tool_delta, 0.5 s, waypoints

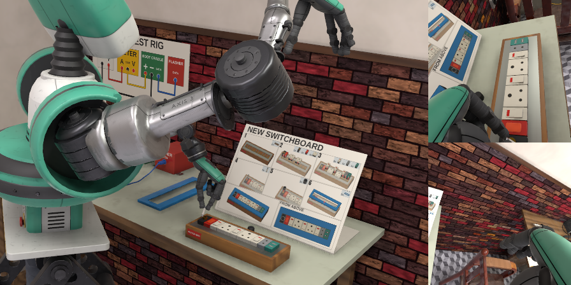R 210 138 1080, 0 100 0, 93 0 38, 96, tips 15 -12 123, 21 106 124, 4 106 125, -13 107 122, -28 104 102. L 18 650 1416, -16 96 -21, -98 -13 13, 0, tips 16 -36 124, 17 -54 126, 7 -44 68, -10 -41 60, -21 -41 55. Base. Camera 744, 2 31 95, 100 -6 0

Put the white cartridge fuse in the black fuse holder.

R500500500 L498499507495502499500t501496499i501505499m500500500r500500500l500500499
